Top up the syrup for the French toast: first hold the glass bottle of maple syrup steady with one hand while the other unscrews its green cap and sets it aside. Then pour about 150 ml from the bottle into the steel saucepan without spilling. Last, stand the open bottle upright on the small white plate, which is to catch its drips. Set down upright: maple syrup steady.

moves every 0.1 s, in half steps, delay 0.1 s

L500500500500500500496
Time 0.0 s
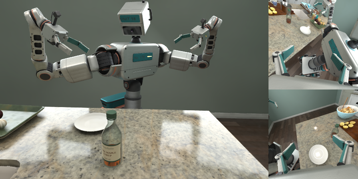C518 R438517449581555481479497402144e365552502 L577511527420554474454472584144e641543593

R501506490 L497502495498504496500
R505516475499498498500 L493504488498508492491
R510534451501494497500 L489506476496516484500
R516550428500492496500 L485508465493524479493
R520564407502490495500 L481510456492530473500
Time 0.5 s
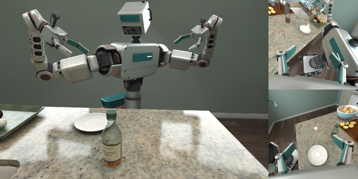C518 R439520445582554483481497402144e365553502 L576512525422558478457476587129e640541591

R524570396502490495500e511508462 L478512451490534469492
R524574392502488495500e514504454 L477512449489534467500
R524576389500488496500e515498449 L476512447489536467492
R523576390499490494500e517498448 L478512446489536467500
R525576391499490494500 L477514449489536467492
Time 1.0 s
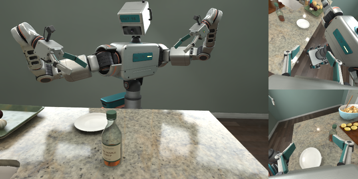C518 R444536422586550492491499400144e368553492 L571514514433574493478490597109e633522579

R525576391499490494500 L477514449488534465500
R524576389500490496500 L479516448488534465493
R523576390500490496500 L479516448488534465500
R523576390500490496500 L478518446488536465492
R524576389500490496500 L478518446489536467500
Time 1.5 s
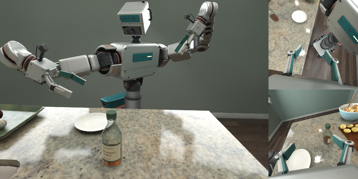C518 R448549402588547498498500400144e372550481 L567517504449586501499499600090e624509572

R524576389500490496500 L478518446489536467492
R525578391500490496500 L479520448489536467500
R528582396499492494500 L480520447488536465493
R535586413500494496500 L480522447488534465500
R542594434498496496500 L480520447489534467497
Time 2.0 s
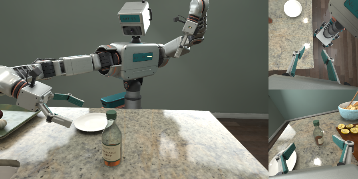C518 R454567379590543507507501400144e387541459 L562522492473596505528503596070e606494562

R543588458499498498500 L483518455491530471500
R539574479 L485514465492524477500
R527550492 L489510476494516485500
R515526499
hold
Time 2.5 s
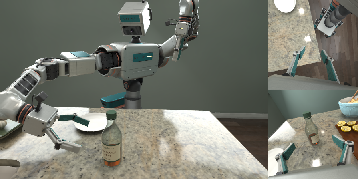C518 R461580374590542508509500400144e394539452 L560524486488599503543502590067e595490557

hold
hold
R503502501500500500495 L500500500
R519508501
R539516504500500500488
R561524508
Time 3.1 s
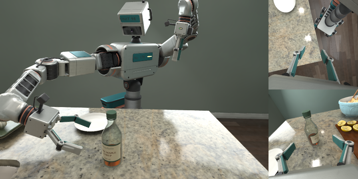C518 R463582374590542508508500400133e395539452 L559525485489599503543502590067e595489557

R575530509500500500493
R583532510
R585534511500500500495
R577532508
R566526508
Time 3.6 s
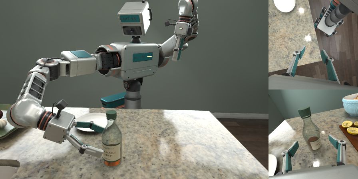C518 R478588376590542508509500400119e398539449 L560525485489599503543502590067e595489557

R541518505
hold
hold
R500500500500500500460
R500500500500500500460
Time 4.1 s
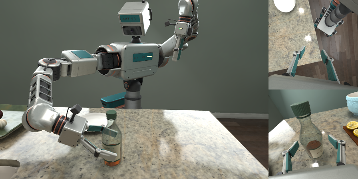C518 R485590377590542508509500400119e399539448 L560525485489599503543502590067e595489557

R500500500500500500460
R500500500500500500460
R500500500500500500460
R500500500500500500460
R500500500500500500490
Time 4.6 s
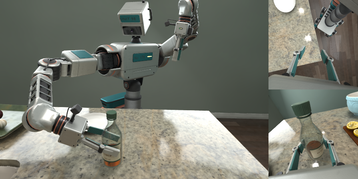C518 R485590377590542508509500400070e399539448 L560525485489599503543502590067e595489557

R500500500500500500490
R500500500500500500490
hold
hold
hold
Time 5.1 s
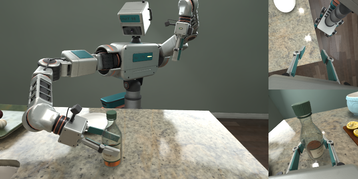C518 R485590377590542508509500400069e399539448 L560525485489599503543502590067e595489557

hold
R505482509 L499498498499500498500
R513462520500496500500 L499498498499502498500
R526428536500494500500 L499496498
R536402551500490500500 L499496498499502498497
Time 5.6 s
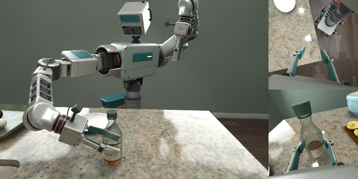C518 R486588379590542509509500400069e397539450 L559525485489599503544502590067e594489557

R549398569500486500500 L499496498499502498500
R560410586499482498500 L498496496498502496500
R572440600499480498500 L498496496498502496500
R579466612499478498500 L498496496498504496500
R583484616500478500500 L499496494498504496500
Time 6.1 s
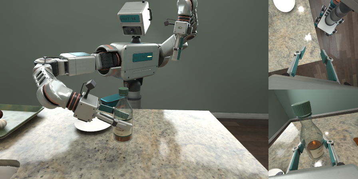C518 R497572394589543517519500402069e393538453 L559524484491600502545502589064e592488557

R584492618502476499500 L499496494500504496500
R582496619502476499500 L496496493500504496500
R583498621502476499500 L496498493499504494497
R583498621500478500500 L496500493497504495500
R585498620500478500500 L498502492497504495496
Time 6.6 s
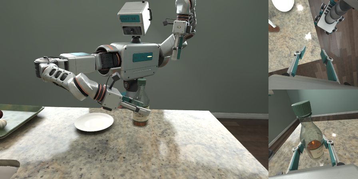C518 R514570418585542531535500406069e395538452 L559523483494600502548501588063e589487556

R584498618500476500500 L498504492498504496500
R584498618500476500500e544484467 L496504493498504496500e494502497
R584498618500476500500e551480464 L496504493498504496500
R584498618499478498500e559478462 L497506495498504496500
R584496618500478500500 L498506496
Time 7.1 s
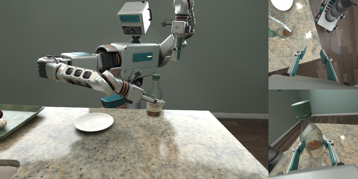C518 R531570442579543545549500413069e404535445 L558524481497600501550501587060e587487555

R582498619500478500500 L498504496498502496497
R582498619502478499500 L498504496
R582498619502478499500 L498502496499502498500
R582498615502478499500e599480460 L499502498499502498500
R578498608500478500500e604478465 L499504498
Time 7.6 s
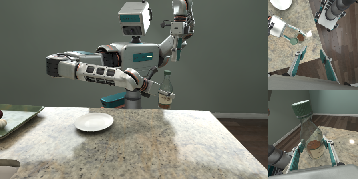C518 R548570466571542557562500422069e420532437 L558525480499600500551500586057e587487555

R565500592500482500500e592482473 L499502498499502498500
R550500571500486500500e574486481
R529498541e547494491
hold
R505498504 L500500500
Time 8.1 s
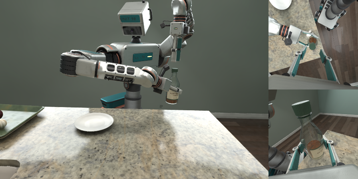C518 R559570481564542564570501429069e434529433 L558525480500600500552500585057e586487555

hold
hold
hold
L501514502e511514494
L501530502
